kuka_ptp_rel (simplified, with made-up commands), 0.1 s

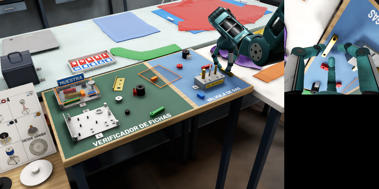R joints 12 18 83 -39 -92 -105, 470 -154 917, 0 0 -100, 3 100 0, 33, tips 0 -26 152, 21 12 151, -21 12 151. Torso joints 813. Base. Camera -195 625 1479, 72 -38 -58, -51 -86 -6

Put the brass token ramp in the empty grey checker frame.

GRIP(34.7)
SET_thumb({thumb_x 0.0, thumb_y -0.1, thumb_z 1.6})
SET_index({index_x 2.7, index_y 1.7, index_z 1.3})
SET_middle({middle_x -1.7, middle_y 1.7, middle_z 1.3})
